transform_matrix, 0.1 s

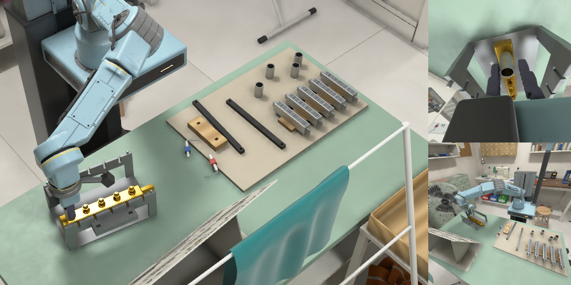R 524 -407 65, 0 0 -100, -98 21 0, 30. Camera 1408 -803 1369, -48 45 -75, 66 75 3
matrix: -0.211 -0.978 0.002 0.524 -0.978 0.211 -0.001 -0.407 0.001 -0.002 -1.000 0.065; gripper: 0.030

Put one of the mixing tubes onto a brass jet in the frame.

matrix: -0.211 -0.977 0.002 0.525 -0.977 0.211 0.000 -0.408 -0.001 -0.002 -1.000 0.074
